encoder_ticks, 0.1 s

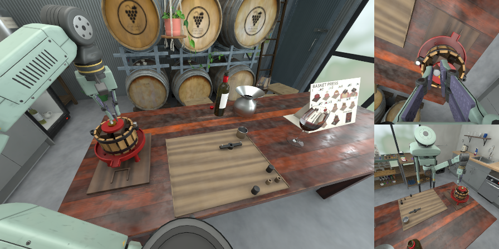R joints -86 111 61 93 69 111 127, 616 268 298, 9 4 -99, -59 80 -2, 14. Torso joints 614. Base. Head 0 40. Camera 241 0 553, 77 0 -64, 0 -100 0
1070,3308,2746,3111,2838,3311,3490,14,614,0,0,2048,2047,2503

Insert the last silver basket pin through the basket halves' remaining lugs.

1092,3321,2799,2976,2873,3328,3621,6,615,0,0,2048,2047,2503
